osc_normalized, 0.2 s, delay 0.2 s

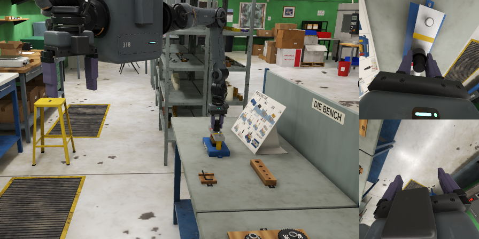R 353 -498 561, 0 0 -100, 0 -100 0, 94. L 61 623 135, 0 0 -100, -67 -74 0, 35. Base. Camera 1009 -969 730, -58 76 -29, 79 61 3

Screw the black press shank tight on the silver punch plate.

[0.000, 0.000, 0.000, 0.000, 0.000, 0.000, -1.00, -0.001, -0.002, -0.001, 0.000, 0.000, -0.035, -0.07, 0.000, 0.000, 0.000]
